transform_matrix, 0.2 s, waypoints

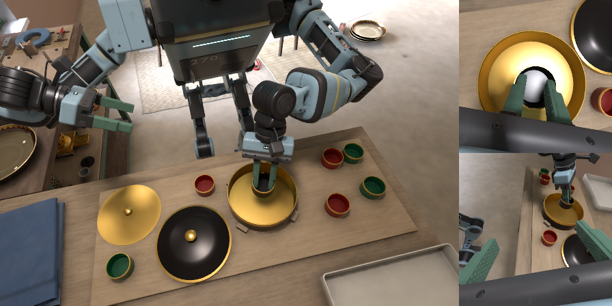R 421 -275 247, 13 86 -50, 92 8 39, 110. L 592 -1 100, 44 -21 -88, -44 -90 -1, 26. Camera 874 -129 671, -56 10 -82, 25 97 -5
right matrix: -0.372 0.919 0.133 0.421 0.510 0.083 0.856 -0.275 0.776 0.386 -0.499 0.247; gripper: 0.110
left matrix: 0.786 -0.438 0.437 0.592 -0.387 -0.899 -0.206 -0.001 0.483 -0.007 -0.876 0.100; gripper: 0.026

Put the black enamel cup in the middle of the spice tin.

right matrix: -0.372 0.919 0.133 0.421 0.509 0.083 0.857 -0.275 0.776 0.386 -0.499 0.247
left matrix: 0.784 -0.440 0.437 0.592 -0.388 -0.898 -0.208 -0.004 0.484 -0.007 -0.875 0.097; gripper: 0.029
